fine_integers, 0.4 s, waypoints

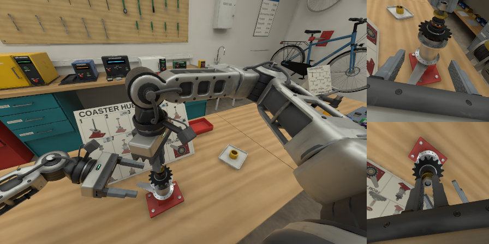R 337 -77 196, 0 0 -100, -74 67 0, 16. L 372 -11 124, -37 -85 -37, -92 40 0, 80. Base. Camera 119 -40 475, 74 -38 -56, -45 -89 0
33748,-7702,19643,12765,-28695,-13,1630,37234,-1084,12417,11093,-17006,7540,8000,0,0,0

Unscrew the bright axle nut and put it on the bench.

34108,-8561,22121,12356,-28865,-31,42,37238,-1090,12426,11092,-17007,7540,8000,-23,1,0
